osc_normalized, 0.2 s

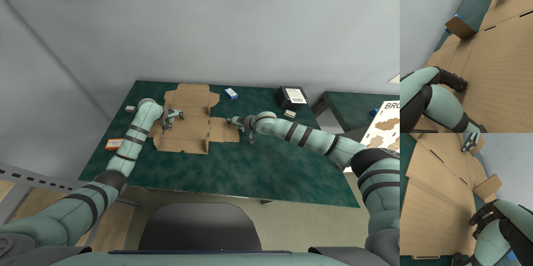R 545 -178 783, 25 -3 -97, 64 76 14, 31, tips 11 9 91, 13 69 91, 5 37 63. L 568 124 792, 2 -1 -100, -76 64 -2, 81, tips 12 9 104, 18 -87 105, 3 -86 104. Base. Head 0 49. Camera 135 -2 1347, 55 0 -83, 0 -100 0

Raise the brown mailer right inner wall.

[-0.001, 0.000, 0.059, 0.000, 0.000, 0.000, 0.28, 0.004, 0.006, -0.006, 0.000, 0.000, 0.000, 0.000, 0.000, 0.000, 0.002, 0.000, -0.002, 0.000, 0.000, 0.000, -1.00, 0.000, 0.000, 0.000, 0.000, 0.000, 0.000, 0.008, 0.001, 0.004, 0.000, 0.000, 0.000, 0.000, 0.000]
